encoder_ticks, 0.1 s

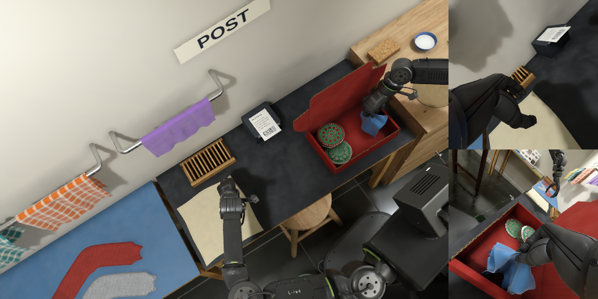R joints 95 81 -104 114 118 -58 -54, 406 -277 113, -5 1 -100, 23 97 0, 0, tips 11 32 105, 16 42 105, 4 43 105, -11 39 102, -24 40 91. L joints 109 61 -123 102 -96 36 -155, 560 266 117, -2 -5 -100, -93 36 0, 43, tips 12 -12 105, 18 -68 105, 3 -68 105, -11 -67 102, -23 -69 92. Torso joints 658. Base. Camera 138 340 1502, 38 -10 -92, -67 -72 -19
3126,2969,862,3344,3395,1384,1430,0,11,32,105,16,42,105,4,43,105,-11,39,102,-24,40,91,3291,2744,645,3208,950,2460,280,43,12,-12,105,18,-68,105,3,-68,105,-11,-67,102,-23,-69,92,658,0,0,2048

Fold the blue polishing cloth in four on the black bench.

3111,2943,857,3353,3376,1419,1455,0,16,59,94,16,28,99,4,38,102,-11,39,103,-23,40,91,3291,2744,645,3208,950,2460,280,44,12,-11,105,18,-67,105,4,-68,105,-11,-68,102,-23,-69,92,658,0,0,2048
